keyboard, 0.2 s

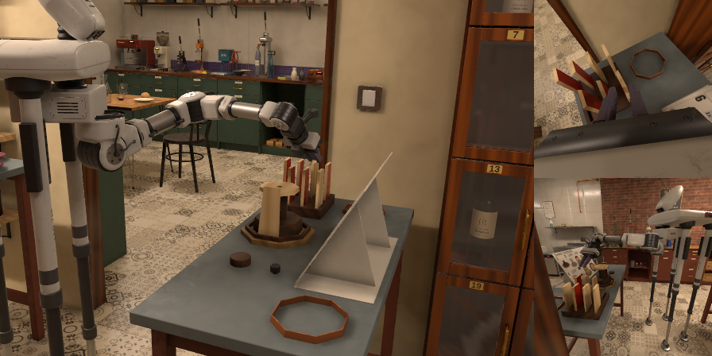R 162 379 1573, 47 67 57, 78 -3 -62, 22. Base. Camera 587, 1 27 96, 100 -3 0

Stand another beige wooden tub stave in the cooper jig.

> d16 f12 w24 i1 q8
